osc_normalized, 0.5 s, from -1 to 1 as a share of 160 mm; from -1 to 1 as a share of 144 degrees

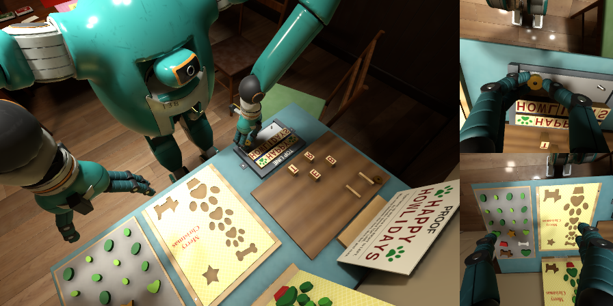R 372 -289 265, 0 0 -100, 0 100 0, 126, tips 0 -75 146, 12 74 147, -12 74 147. L 305 124 36, 0 -1 -100, -7 100 0, 17, tips 0 18 146, 12 -17 147, -12 -16 147. Base. Camera 617 -188 664, -43 32 -85, 63 78 -3

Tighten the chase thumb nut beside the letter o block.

[0.000, 0.000, 0.000, 0.000, 0.000, 0.000, -1.00, 0.000, 0.000, 0.000, 0.000, 0.000, 0.000, 0.000, 0.000, 0.000, -0.002, 0.003, 0.002, 0.000, 0.000, -0.008, 0.67, 0.000, 0.056, 0.015, 0.000, -0.054, 0.013, 0.000, -0.043, 0.006, 0.000, 0.000, 0.000]
